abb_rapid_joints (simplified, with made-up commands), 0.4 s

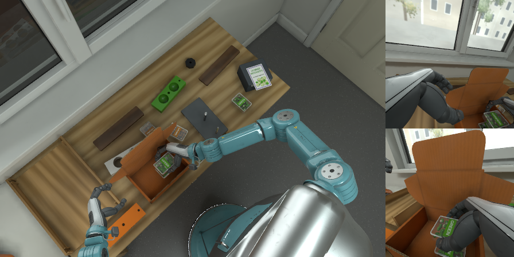R joints 50 29 -80 97 14 -35 104, 482 26 99, 0 69 -72, 100 0 0, 50, tips 15 13 124, 21 78 125, 4 79 125. L joints 25 64 -30 112 77 -34 49, 492 229 238, 7 -76 -64, -100 -9 0, 54, tips 15 -12 124, 21 -82 126, 4 -81 126. Torso joints 360. Base. Camera 257 155 1319, 20 -25 -95, -69 -72 4
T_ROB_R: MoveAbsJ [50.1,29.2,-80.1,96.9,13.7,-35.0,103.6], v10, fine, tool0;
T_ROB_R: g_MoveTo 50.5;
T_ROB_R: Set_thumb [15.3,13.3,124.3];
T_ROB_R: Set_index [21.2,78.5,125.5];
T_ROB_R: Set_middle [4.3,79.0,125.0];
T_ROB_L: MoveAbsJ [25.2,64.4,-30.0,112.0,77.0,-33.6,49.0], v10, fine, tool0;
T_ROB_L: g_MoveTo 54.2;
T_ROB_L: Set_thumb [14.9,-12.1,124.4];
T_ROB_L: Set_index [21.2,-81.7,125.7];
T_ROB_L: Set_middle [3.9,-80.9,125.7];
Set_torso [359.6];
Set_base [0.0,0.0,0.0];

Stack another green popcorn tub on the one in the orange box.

T_ROB_R: MoveAbsJ [46.8,26.6,-80.9,89.0,8.5,-28.9,105.5], v150, fine, tool0;
T_ROB_R: g_MoveTo 35.9;
T_ROB_R: Set_thumb [16.2,24.6,123.3];
T_ROB_R: Set_index [21.0,70.5,124.6];
T_ROB_R: Set_middle [4.3,74.6,124.1];
T_ROB_L: MoveAbsJ [25.3,64.4,-30.0,112.1,77.1,-33.6,49.1], v10, fine, tool0;
T_ROB_L: g_MoveTo 40.5;
T_ROB_L: Set_thumb [15.2,-17.2,124.4];
T_ROB_L: Set_index [21.1,-72.6,125.7];
T_ROB_L: Set_middle [3.9,-72.2,125.5];
Set_base [0.0,-0.1,0.0];
